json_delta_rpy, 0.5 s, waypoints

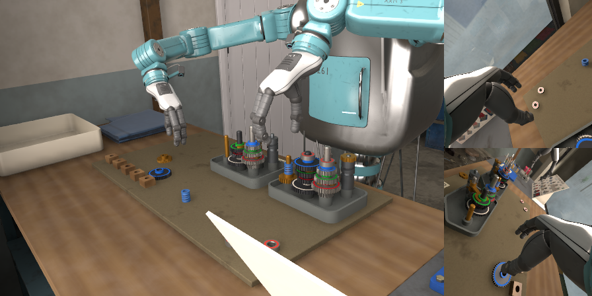R 569 -181 924, -1 1 -100, 25 97 0, 74, tips 15 2 124, 24 91 126, 6 91 126. L 568 191 1013, 0 0 -100, -100 1 0, 63, tips 15 -8 124, 24 -85 125, 7 -85 125. Base. Camera 1048 652 1227, -57 -75 -34, -78 62 -6

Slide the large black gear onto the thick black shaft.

{"right": {"position": {"x": 37.1, "y": -35.8, "z": -69.3}, "rotation": {"roll": -0.3, "pitch": -0.6, "yaw": 6.4}, "thumb": {"thumb_x": 0.1, "thumb_y": 0.1, "thumb_z": 0.0}, "index": {"index_x": 0.0, "index_y": 0.2, "index_z": 0.0}, "middle": {"middle_x": 0.0, "middle_y": 0.2, "middle_z": 0.0}}, "left": {"position": {"x": 0.5, "y": 0.1, "z": 0.4}, "grip": 0.66, "thumb": {"thumb_x": 0.0, "thumb_y": -0.2, "thumb_z": 0.0}, "index": {"index_x": 0.0, "index_y": -0.2, "index_z": 0.0}, "middle": {"middle_x": 0.0, "middle_y": -0.2, "middle_z": 0.0}}, "base": {"forward": -0.6, "left": -0.4, "turn_left": 0.0}}
